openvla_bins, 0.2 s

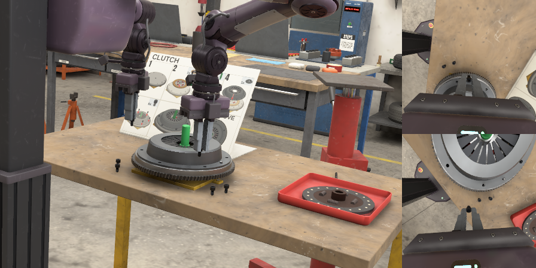R 1 28 1395, -9 96 25, 85 -6 52, 12. L -196 -52 1611, -8 96 25, 33 -21 92, 12. Base. Camera 1296, 9 -97 -24

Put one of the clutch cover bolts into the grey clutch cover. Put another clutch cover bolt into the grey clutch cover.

135 116 147 133 79 116 0 162 124 144 126 138 131 0 128 128 128
